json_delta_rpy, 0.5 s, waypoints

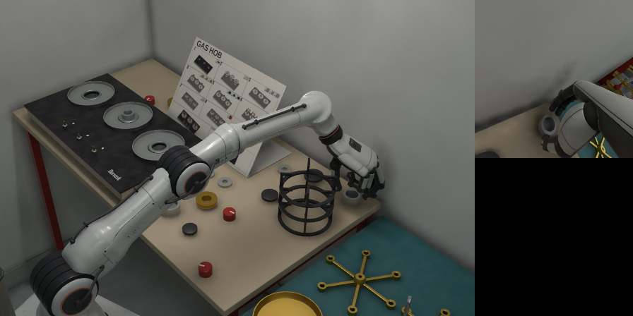R 797 -391 49, 0 2 -100, 26 -97 -2, 58, tips 22 27 176, 33 106 178, 9 106 178, -14 57 94, -30 55 84. Base. Camera -532 -768 1187, 69 39 -61, 49 -87 0

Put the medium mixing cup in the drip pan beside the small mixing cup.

{"arm": {"position": {"x": -0.2, "y": 0.3, "z": -14.7}, "thumb": {"thumb_x": 0.1, "thumb_y": -0.2, "thumb_z": 0.0}, "ring": {"ring_x": -0.1, "ring_y": 0.2, "ring_z": -0.4}, "little": {"little_x": 0.3, "little_y": -0.1, "little_z": 0.0}}}
